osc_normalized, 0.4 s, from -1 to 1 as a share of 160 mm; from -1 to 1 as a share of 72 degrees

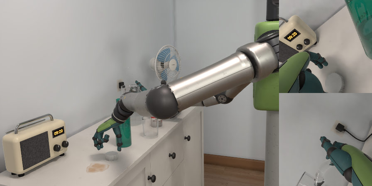R 818 -357 168, 83 53 20, 53 -85 3, 0, tips 65 96 80, 23 80 105, 5 83 111, -13 77 105, -32 68 91. L 647 177 50, 0 -1 -100, -100 -5 0, 70, tips 15 -6 125, 24 -89 126, 6 -92 125, -10 -40 65, -21 -39 59. Camera 18 1201 499, 42 -89 -19, -91 -42 -5

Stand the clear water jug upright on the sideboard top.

[0.000, 0.000, 0.000, 0.000, 0.000, 0.000, 1.00, 0.000, 0.000, 0.000, 0.000, 0.000, 0.000, 0.000, 0.000, 0.000, 0.000, 0.000, 0.000, 0.000, 0.000, 0.000, -0.004, -0.002, -0.103, 0.000, 0.000, 0.000, -0.56, 0.000, 0.064, 0.002, -0.002, -0.035, 0.001, 0.006, -0.017, 0.000, 0.000, 0.000, 0.008, 0.000, 0.000, 0.000]
